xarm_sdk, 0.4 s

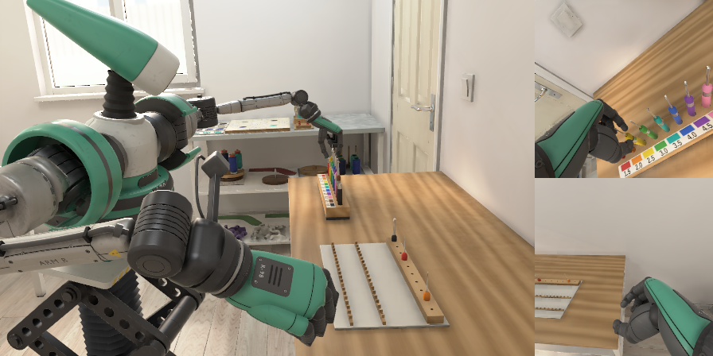R 512 -388 210, 1 60 -80, 100 -3 -1, 13, tips 15 27 124, 15 67 126, 6 44 74, -10 41 66, -21 39 60. L 425 695 139, 0 0 -100, -98 -21 0, 7, tips 15 -31 124, 16 -63 126, 6 -44 74, -10 -41 66, -21 -39 59. Base. Camera 603 -880 522, -24 93 -28, 97 24 -5
right.set_servo_cartesian([512.3, -387.6, 210.5, -179.6, -37.0, 87.9])
right.set_gripper_position(118)
right.move_thumb(15.3, 26.9, 124.3)
right.move_index(15.4, 66.7, 125.6)
right.move_middle(6.5, 43.8, 74.0)
right.move_ring(-9.7, 40.5, 65.7)
right.move_little(-21.3, 39.1, 59.5)
left.set_servo_cartesian([424.8, 695.1, 138.7, 179.9, -0.2, -77.8])
left.set_gripper_position(66)
left.move_thumb(14.6, -31.3, 124.3)
left.move_index(15.7, -63.3, 125.7)
left.move_middle(6.4, -44.0, 74.4)
left.move_ring(-9.8, -40.5, 65.6)
left.move_little(-21.2, -39.1, 59.5)
base.move(0.0, 0.0, 0.0)

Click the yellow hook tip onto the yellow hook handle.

right.set_servo_cartesian([512.4, -387.6, 210.3, -179.6, -37.0, 87.9])
right.set_gripper_position(119)
right.move_thumb(15.2, 27.0, 124.3)
right.move_index(14.8, 66.2, 125.3)
right.move_middle(6.4, 43.7, 74.0)
right.move_ring(-9.8, 40.6, 65.6)
right.move_little(-21.1, 39.1, 59.6)
left.set_servo_cartesian([424.6, 694.4, 137.0, 179.9, -0.2, -77.9])
left.set_gripper_position(69)
left.move_thumb(14.5, -31.4, 124.3)
left.move_index(15.6, -63.6, 125.7)
left.move_middle(6.4, -43.9, 74.4)
left.move_little(-20.5, -39.1, 58.8)
base.move(-0.1, 0.0, 0.0)
